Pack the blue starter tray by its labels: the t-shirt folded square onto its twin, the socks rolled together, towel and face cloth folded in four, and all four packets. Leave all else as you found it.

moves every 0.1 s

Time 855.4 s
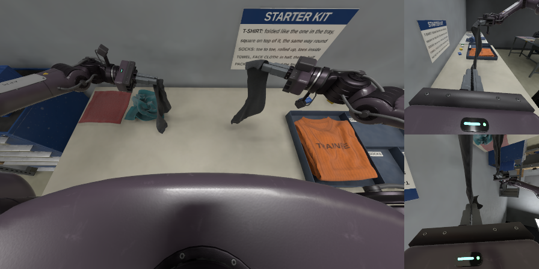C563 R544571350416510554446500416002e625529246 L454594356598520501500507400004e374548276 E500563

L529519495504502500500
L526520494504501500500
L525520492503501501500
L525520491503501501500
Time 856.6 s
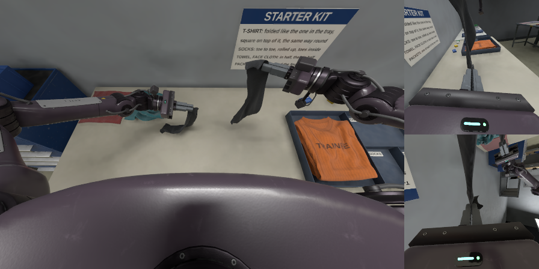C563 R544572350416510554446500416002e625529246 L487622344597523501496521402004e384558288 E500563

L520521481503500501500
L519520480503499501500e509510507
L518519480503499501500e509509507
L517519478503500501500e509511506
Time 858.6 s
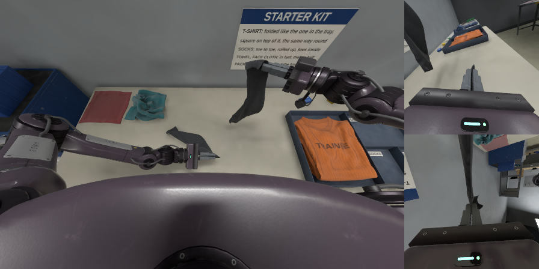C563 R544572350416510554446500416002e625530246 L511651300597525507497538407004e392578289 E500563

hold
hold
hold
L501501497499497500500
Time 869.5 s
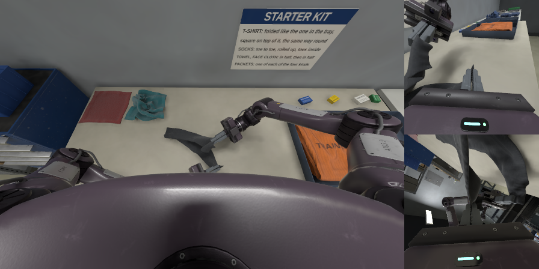C563 R507641313415520451551559437002e599576292 L516660289583530548544519412004e398600274 E500563

hold
hold
hold
hold
R499499499
hold
hold
R499499499
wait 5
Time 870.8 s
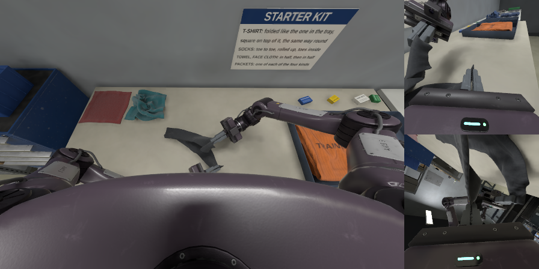C563 R506641313415520450551558437002e599576292 L516660289583530548544519412004e398600274 E500563

L500504498499500503500
L501509496499500506500
L502513494498501509500
L503517492497502512500
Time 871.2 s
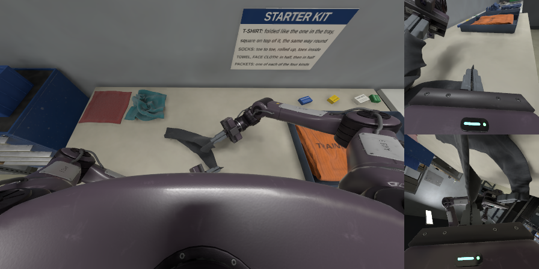C563 R506641313415520450551558437002e599576292 L516664288580538547542521412004e399600275 E500563

L503519492497502513500
L503519493497502513500
L502515494498501511500e509501508
L501510495498501508500
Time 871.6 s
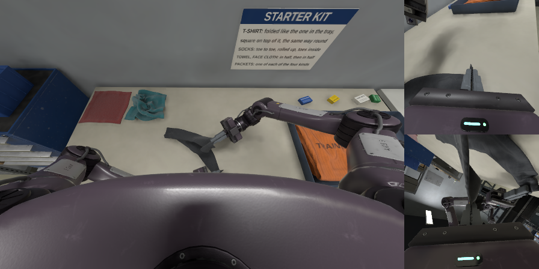C563 R506641313415520450551558437002e599576292 L517672285573554543535524410004e403601277 E500563

L500506497
hold
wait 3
L500499499500500500510
L500499499500500500509
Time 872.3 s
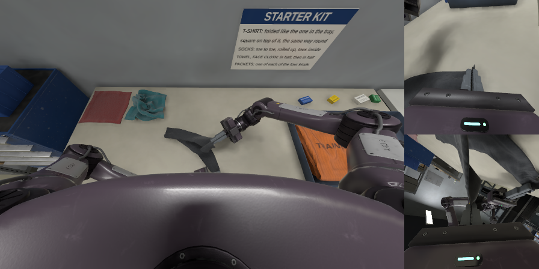C563 R506641313415520450551558437002e599576292 L518673285571557541534524409004e403601278 E500563

hold
hold
hold
hold
L500499499500500500524
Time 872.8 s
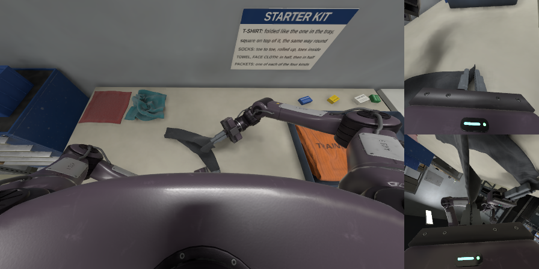C563 R506641313415520450551558437002e599576292 L518673285571557541534524409013e403601278 E500563

L500497499
L499490497499499500528
L499480494497499500500
L496474493494498501500
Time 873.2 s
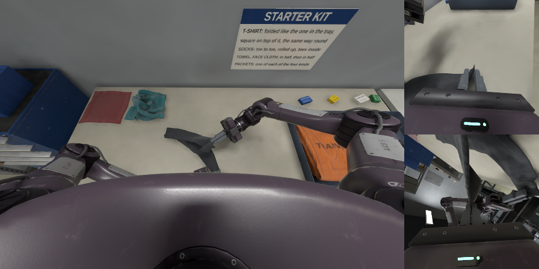C563 R506641313415520450551558437002e599576292 L518667283571558540535521409013e402600278 E500563

L491473494490496501500
L487476495487495500500
L485479496487495500500
L483481497488494499500
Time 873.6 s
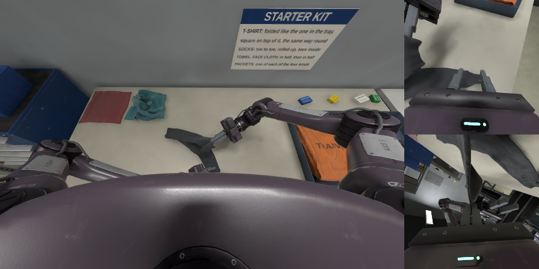C563 R506641313415520450551558437002e599576292 L512657282568565534542504409041e393593278 E500563

L482482499489494498500
L480483499489494498500
L478484499488494498500
L477485501489494498500
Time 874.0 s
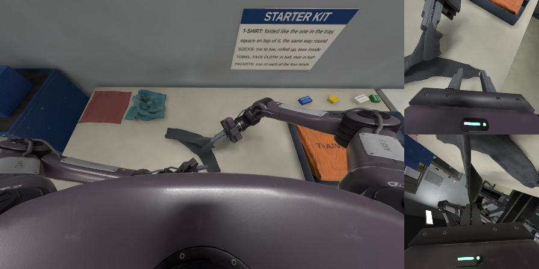C563 R506641313415520450551558437002e599576292 L503650282567569529550487414041e383583274 E500563

L475487501489494498500
R500500499 L473488502489494498500
L471489504489494498500
L473492503490495499500
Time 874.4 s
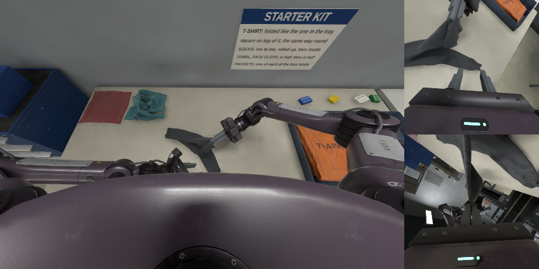C563 R506641313415520450551558437002e599576292 L492645283567571524556474422041e373570266 E500563

L478495503492496499500
L487497502495498499500
L495499500
hold
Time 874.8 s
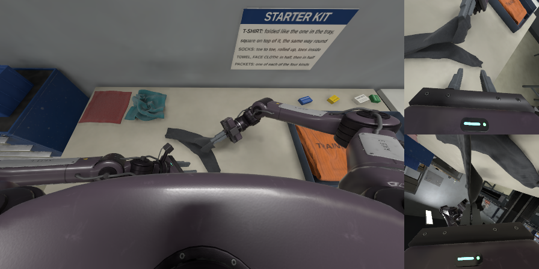C563 R506641313415520450551558437002e599576292 L486644284567572521559467426041e370564260 E500563

hold
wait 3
L501500500
hold
hold
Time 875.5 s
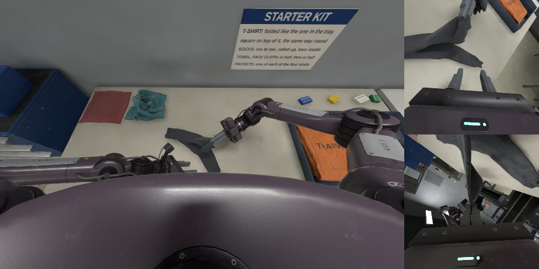C563 R506641313415520450551558437002e599576292 L486644285567572521559467426041e370564260 E500563

hold
R502502495502500501500
R504505491505500501500
R506509487507500501500
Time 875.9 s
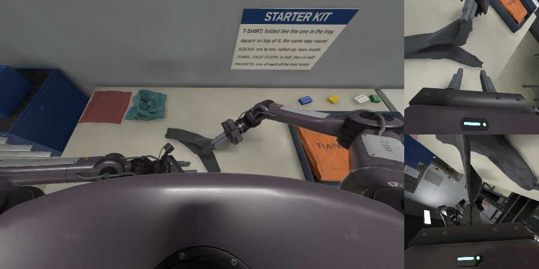C563 R508643311415522451550562440002e601576291 L486644285567572521559467426041e370564260 E500563

R507512484509500502500
R508514483510500502500
R508514483511500502500
R507514483510500502500
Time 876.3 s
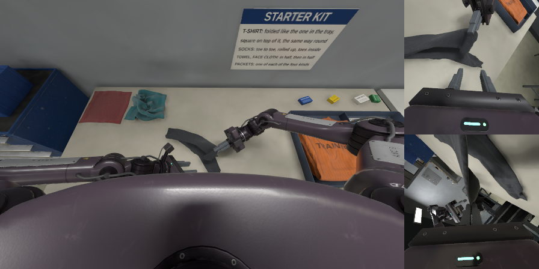C563 R511649304415526455548572450002e605577286 L486644285567572521559467426041e370564260 E500563

R506514483510500501500
R506514483510500500500
R506514483509500500500
R505514483508500499500
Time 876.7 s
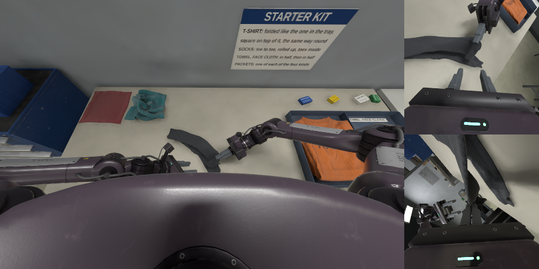C563 R513656297414532459548578460002e609577281 L486644285567572521559467426041e370564261 E500563

R504514482508501498500e507497492
R505514483508501498500
R504514483507501498500
R504515482507501498500
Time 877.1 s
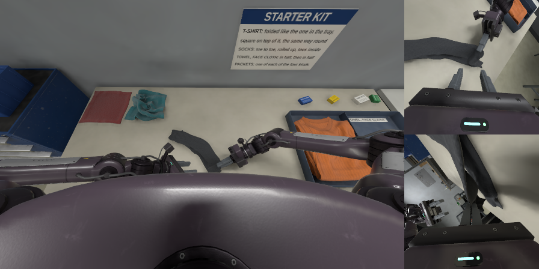C563 R515662291415538464550581468002e612576277 L486644285567572521559467426041e370564261 E500563

R503514483507501498500
R502511486506501498500
R502508490504501498500
R501504494503500499500
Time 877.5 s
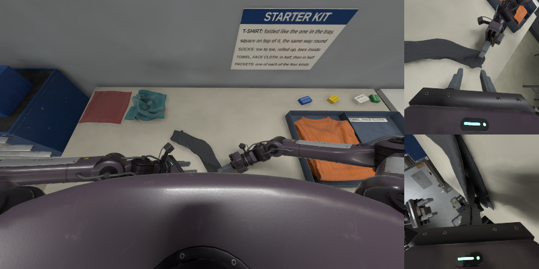C563 R516667285416544469552582474002e614577274 L486644285567572521559467426041e370564261 E500563

hold
hold
hold
R501501499500500500517
R502501499500500500526
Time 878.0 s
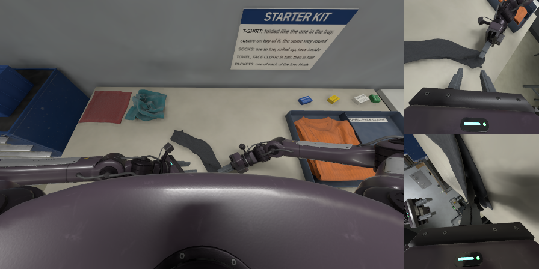C563 R516667285416544469552582475002e614577274 L486644285567572521559467426041e370564261 E500563

R506499497
R511497495
R513496494
R513495495500500500519
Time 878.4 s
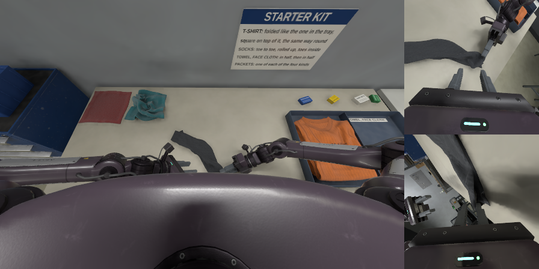C563 R520667283416544469552582475027e616575271 L486644285567572521559467426041e370564261 E500563

R512494496
R511495497
R507497498
hold
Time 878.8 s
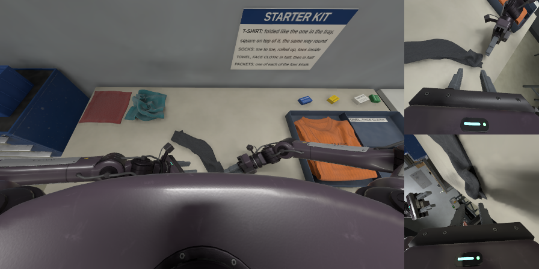C563 R525665282416544469552582475032e618572269 L486644285566572521559467426041e370564261 E500563

R500499499
hold
hold
R502498499503498501500
R504496499507496502500
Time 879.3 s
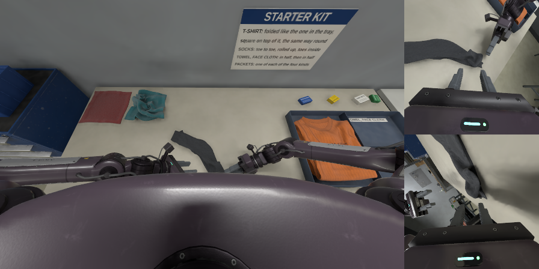C563 R526664282416544468551583478032e618572269 L486644285566572521559467426041e370564261 E500563

R506494499512494504500
R507493499515492504504
R507492500516492504500
R507493500516491505500
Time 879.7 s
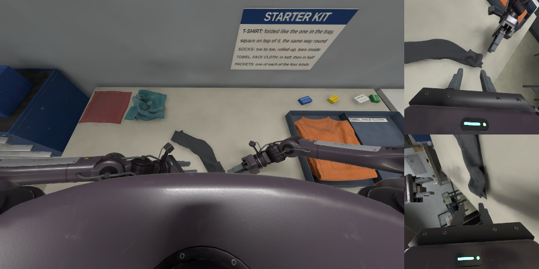C563 R529661282417545469547588503034e620568268 L486644285567572521559467426041e370564261 E500563

R507493499516491505500
R505494499516492504500
R504495500516492504500
R503496499516491505505
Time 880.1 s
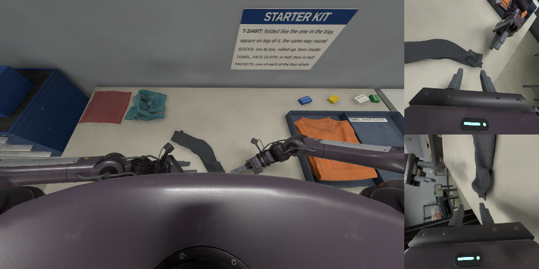C563 R531659283417547469538587531041e621565266 L486644285566572521559467426041e370564261 E500563

R501498499516491505500
R500499499516491505500
R500499499515490505500
R500500499515490505500
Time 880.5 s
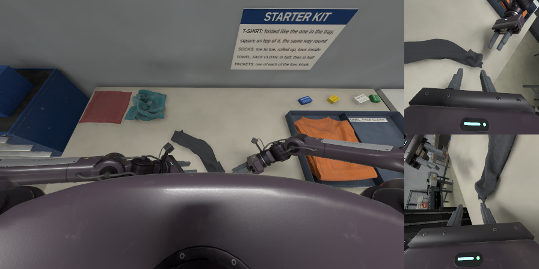C563 R531659282418548468525579555041e622564266 L486644285566572521559467426041e370564261 E500563

R499500500515491505500
R499500499515491505500
R499499499515490505500
R499499499515490505504e498498507
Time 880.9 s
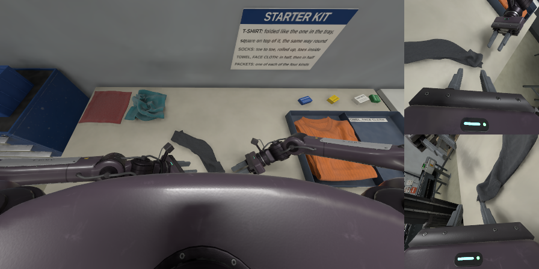C563 R531659283419549468510565575041e621564267 L486644285566572521559467426041e370564261 E500563

R499500499516490505500
R499500499516490505500
R498500498515491505500
R498500499515491505500
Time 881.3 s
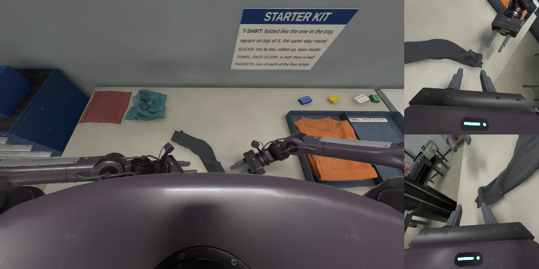C563 R531659282420550468493546588045e621563268 L486644285566572521559467426041e370564261 E500563

R498500499515490505500
R497500499515490505500
R497501499515490505500
R496501499515490505504
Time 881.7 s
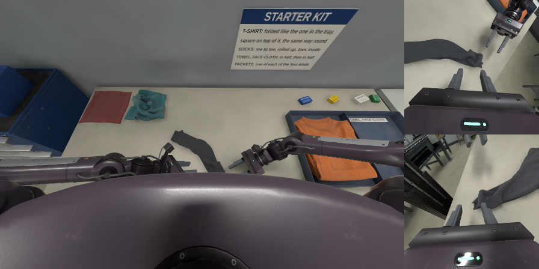C563 R530660282421551467476524594049e620563270 L486644285566572521559467426041e370564261 E500563

R496501499515491505500
R496501499515491505500
R496501499512492504500
R497500499508495503500
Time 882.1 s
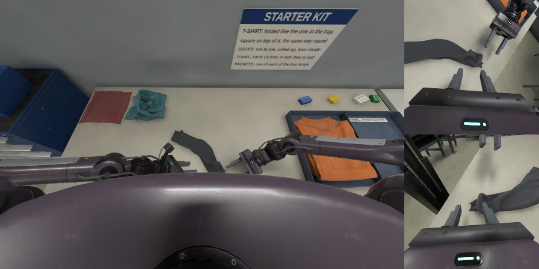C563 R528660282421552467463503593049e620563271 L486644285566572521559467426041e370564261 E500563

R498500499505497502500
hold
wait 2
R500499500
R500499502 L500500501 B498500500
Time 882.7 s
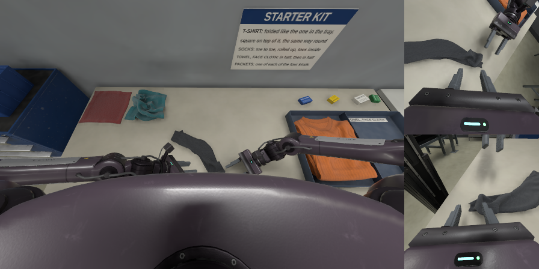C563 R527660282421552468462500592049e620563271 L486644285566572521559467426041e370564261 E500563

R500499503 L500500503 B496500500
R500500504 L499499504 B494500500
R500500506 L499499505 B493500500
R500499508 L500500508 B491500500
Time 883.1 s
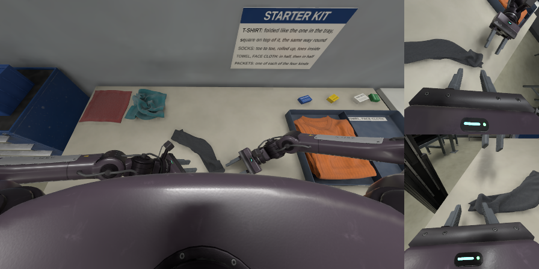C563 R528660285421552467462500592049e619564272 L486644287566572521559467426041e370564261 E500563

R500499510 L500500510 B489500500
R500500512 L500500512 B487500500
R499499512 L500499513 B486500500
R499499513 L500499513e503497511 B485500500
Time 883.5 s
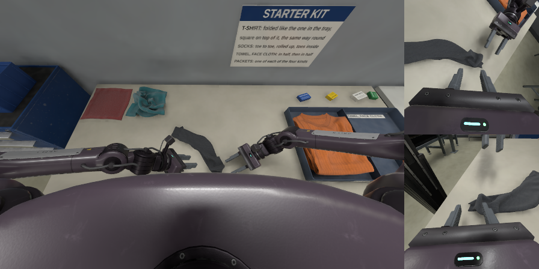C563 R527660290421552467462500592049e618564274 L486644292567572521559467426041e371564264 E500563

R500500514e494498512 L499499514 B485500500
R500500515e494499511 L499500514 B485500500
R500499516 L500500515 B484500500
R500500515 L500500515 B484500500
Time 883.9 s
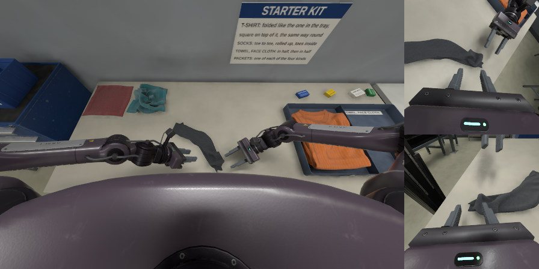C563 R528660297421552467462500592049e616564278 L486644299567572521559467426041e372563268 E500563

R499499514 L500499514 B485500500
R500499513 L500499513 B485500500
R500499513 L500500514 B485500500
R500500512 L500500512 B487500500
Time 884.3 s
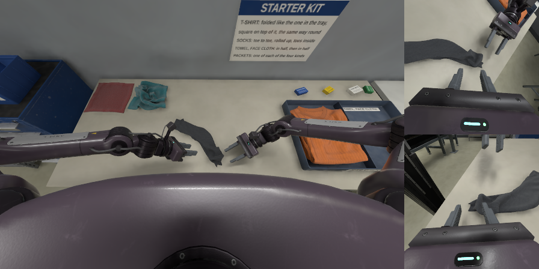C563 R527660303421552467462500592049e613564282 L486644306567572521559467426041e373563271 E500563

R500500511 L499499510 B489500500
R499499510 L499499510 B490500500
R500499509 L500500508 B491500500
R500500506 L500500506 B492500500
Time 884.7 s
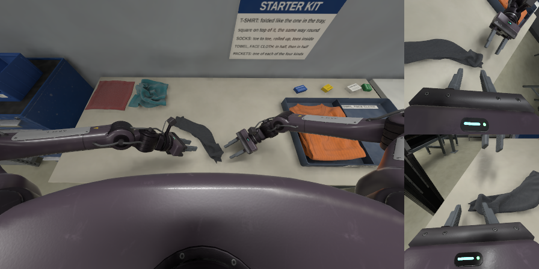C563 R527660308421552467462500592049e612565284 L486644310567572521559467426041e374563272 E500563

R500500504 L500499504 B494500500
L500499502
R499499500 B499500500
hold
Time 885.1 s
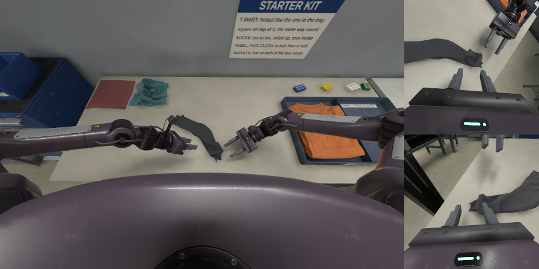C563 R527660310421552468462500592049e611565285 L486644312567572521559467426041e375563274 E500563

hold
hold
hold
R493501498
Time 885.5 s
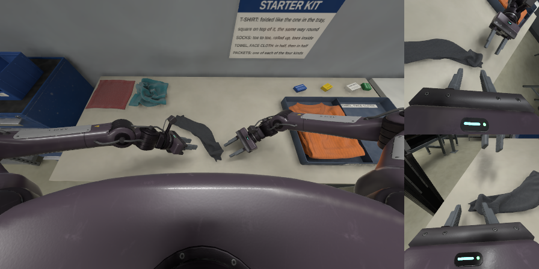C563 R527660309421552468462500592049e611565285 L486644312567572521559467426041e375563273 E500563

R486504497501499500508
R481507496502498501500
R478510496502498501513
R481514495502498501500
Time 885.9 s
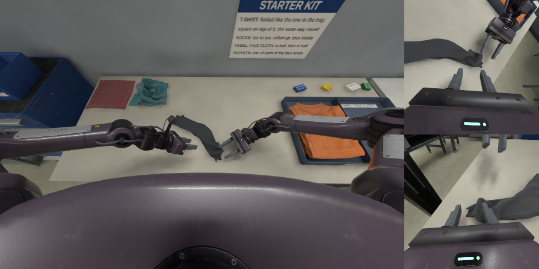C563 R520663308421552467460497591049e608568288 L486644312567572521559467426041e375563273 E500563

R486516496503498501500
R492519496
R495520498
R498518498
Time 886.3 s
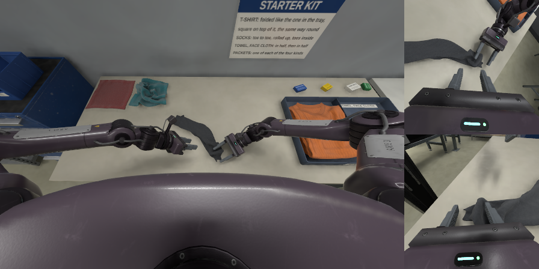C563 R515671307421552466458495591062e603574290 L486644312567572521559467426041e375563273 E500563

R499513499
R500507498
hold
R500500499
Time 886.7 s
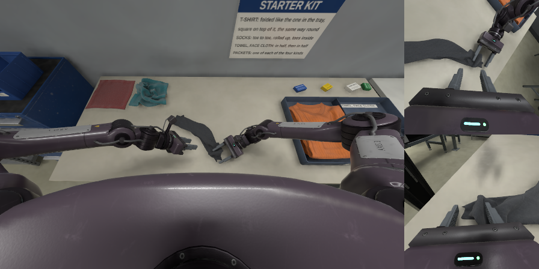C563 R515675307421552467458495591062e601576291 L486644312567572521559467426041e375563273 E500563

hold
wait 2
R500501499
R500502499
hold
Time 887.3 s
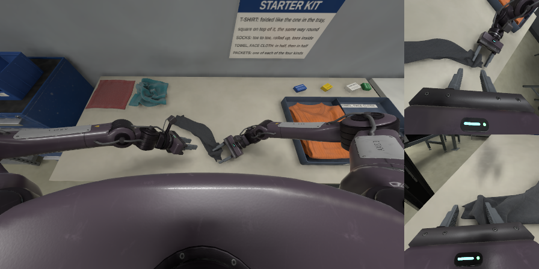C563 R515676307421552467458495591062e601577291 L486644312567572521559467426041e375563273 E500563

hold
hold
hold
hold
R501500499
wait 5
R501501499
hold
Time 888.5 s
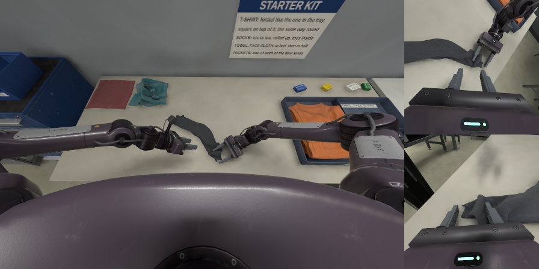C563 R515676307421552467458495591062e601577291 L486644312567572521559467426041e375563273 E500563

R500500499
hold
R500501499
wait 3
R500501500500500499493
R500501501
R499501502500500499486
R498501503
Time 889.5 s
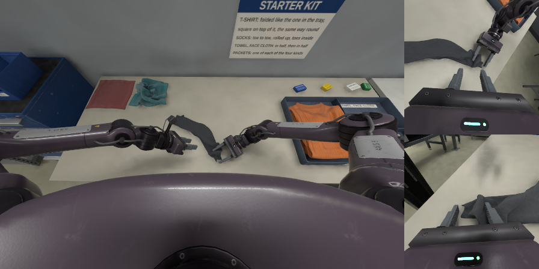C563 R515676308421552466458495590061e600577291 L486644312567572521559467426041e375563273 E500563

R499501503500500499486
R499501502
R499501501500500500492
R499501502
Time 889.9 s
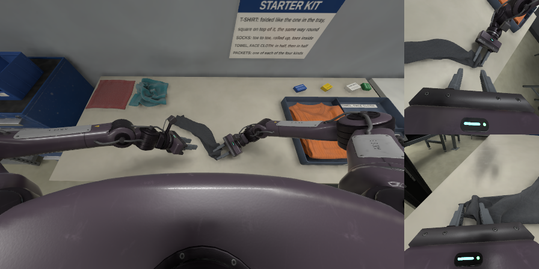C563 R514676310421552467458494590033e599577292 L486644312567572521559467426041e375563273 E500563

R499501501499500499493
R499501502
R499501502500500499493
R499501503
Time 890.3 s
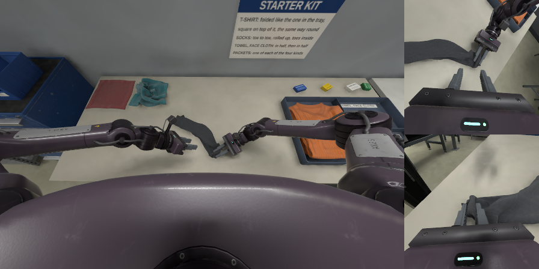C563 R514676311421552467458494590019e599577293 L486644312567572521559467426041e375563273 E500563

R499501502500500499492
R499501502
R499501502500500499494
R499501503500500500494
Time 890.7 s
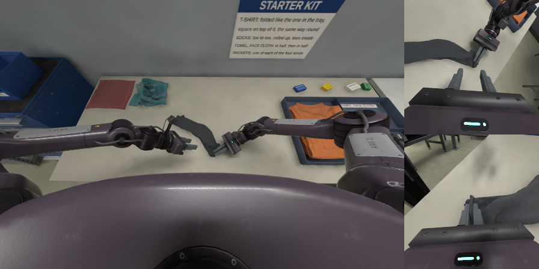C563 R513676312422552467458494590006e598577293 L486644312567572521559467426041e375563273 E500563

R499501502
hold
R500501500500500499500
R500501499500500499490
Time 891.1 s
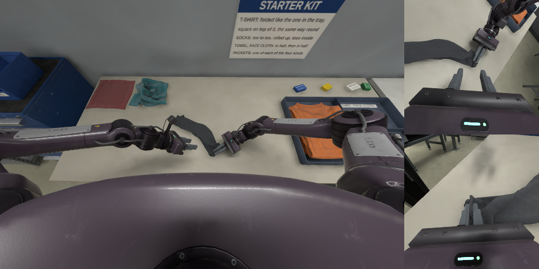C563 R513676313422552466457494590006e597577294 L486644312567572521559467426041e375563273 E500563

hold
hold
R500496499497501500500
R500491499494502501500
